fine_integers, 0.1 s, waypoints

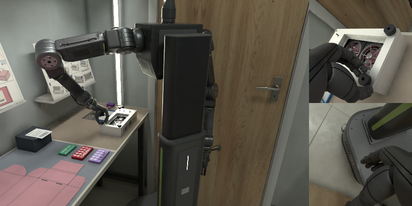R 0 -290 511, 29 -49 -82, -41 71 -57, 81, tips 13 -10 103, 18 89 104, 3 90 105, -11 90 102, -24 88 86. L 259 277 838, 0 0 -100, -25 97 0, 24, tips 13 -22 104, 20 -57 105, 5 -58 105, -8 -34 55, -17 -33 50. Base. Camera -882 588 1400, 81 -46 -36, -48 -88 2
-26,-29045,51117,-7336,27621,-8627,8060,1258,-1042,10327,1773,8901,10426,332,8964,10527,-1053,8993,10217,-2366,8786,8575,25903,27736,83845,4029,-31124,38,2361,1297,-2152,10391,1995,-5740,10534,516,-5807,10544,-798,-3385,5537,-1748,-3313,4954,0,0,0

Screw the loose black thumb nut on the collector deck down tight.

31,-29084,51131,-7335,27627,-8604,8060,1252,-1034,10330,1776,8898,10428,330,8961,10529,-1056,8989,10218,-2368,8783,8577,25845,27754,83846,3676,-31199,-92,1518,1297,-2452,10491,1995,-5240,10534,516,-5213,10547,-801,-3369,5464,-1813,-3314,4889,-4,-1,-1
